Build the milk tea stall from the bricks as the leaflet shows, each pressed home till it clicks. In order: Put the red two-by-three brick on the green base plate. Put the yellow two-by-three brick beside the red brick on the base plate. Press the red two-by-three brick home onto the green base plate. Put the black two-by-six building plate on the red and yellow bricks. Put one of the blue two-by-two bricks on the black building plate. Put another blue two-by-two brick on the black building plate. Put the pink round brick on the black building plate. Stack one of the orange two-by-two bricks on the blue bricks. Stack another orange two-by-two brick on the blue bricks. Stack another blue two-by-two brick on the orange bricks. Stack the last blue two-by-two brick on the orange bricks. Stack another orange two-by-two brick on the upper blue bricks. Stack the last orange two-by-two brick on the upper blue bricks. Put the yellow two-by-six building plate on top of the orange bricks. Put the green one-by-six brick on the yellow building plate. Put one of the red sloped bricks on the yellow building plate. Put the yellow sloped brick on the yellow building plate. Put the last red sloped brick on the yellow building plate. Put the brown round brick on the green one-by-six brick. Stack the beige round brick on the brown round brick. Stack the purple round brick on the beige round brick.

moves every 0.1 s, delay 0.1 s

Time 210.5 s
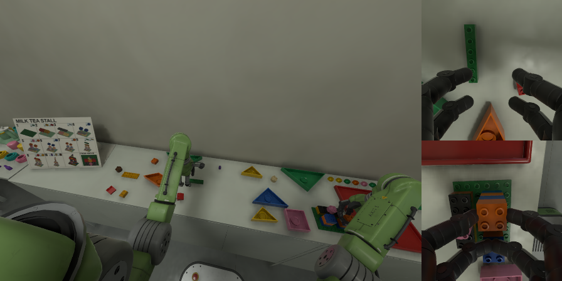C544 R642655297501600501482501402025t518480646i518521646m482505641r482495641e581611252 L472655345500600500485500401044t519530646i518470646m482471646r482529646e459614272

Rt500499500i500501500m500501500r500499500 L461504525500477500500
Rt500498500i500501500m500501500r500499500 L452504530501472500500
Rt500498500i500501500m500502500r500498500 L447505533501470501500
Rt500494500i500504500m500508501r500492501 L445505534501469501500
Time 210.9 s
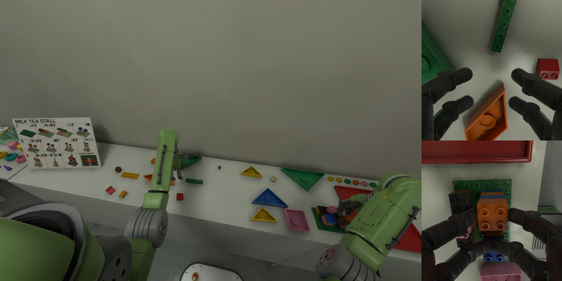C544 R641655297500600500482500402030t518478646i518524647m482507642r482493642e581611252 L456656355501600499516499401043t519529646i518471646m482471646r482529646e455612280

Rt500491500i500508500m500517503r500484503 L445504534501469501500
R499496499t500493500i500506500m500518504r500483504 L445504534502468501500
R499492499t500498501i500502500m500514504r500486504 L446505533502469501500
R499486499m500508502r500491502 L451504530502472501500
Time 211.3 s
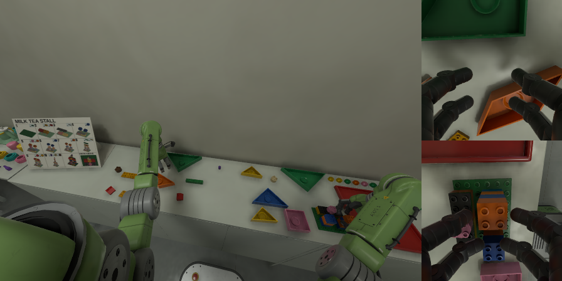C544 R641655297500600501482501402044t518470646i518530647m482520644r482480644e581610251 L434659369500600499558499419043t519529646i518471646m482470646r482529646e446608295

R499483500t500501500m500505501 L457503527502475501500
R499485505 L466502521502480501500
R498490511 L475501516502485501500
R498494512r500499500e503496506 L484501510502491501500e491498512
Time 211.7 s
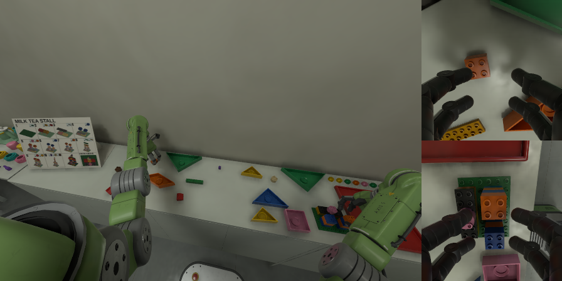C544 R641649297500600501482501402043t518471647i518530647m482529646r482471646e582607252 L416661381500600499583499445043t519529646i518471646m482470646r482529646e437600307

R498496509e502494506 L489500506501495501500e494500508
L495500502
hold
hold
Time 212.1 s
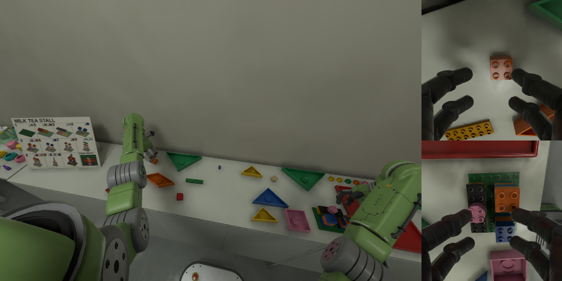C544 R640646302500600500482500402043t518471646i518530647m482529646r482471646e582604254 L410661384500600499588500453043t519529646i518471646m482470646r482529646e434598311

hold
hold
hold
R501500500
